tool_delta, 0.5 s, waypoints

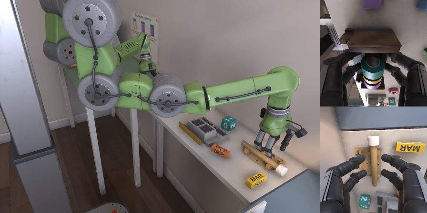R 370 493 599, 18 98 10, -85 21 -49, 31, tips 18 -24 146, 18 23 146, -18 23 146, -18 -23 146. L -52 546 1177, 14 96 -24, 87 0 50, 45, tips 18 31 147, 18 -31 147, -18 -31 147, -18 31 146. Base. Camera 586, 0 49 87, 100 -1 0

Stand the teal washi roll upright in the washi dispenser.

R500500500500500500501t500500500i500500500m500500500r500500500 L500499500500500500517t500509500i500491500m500504499r500497499 B500500500
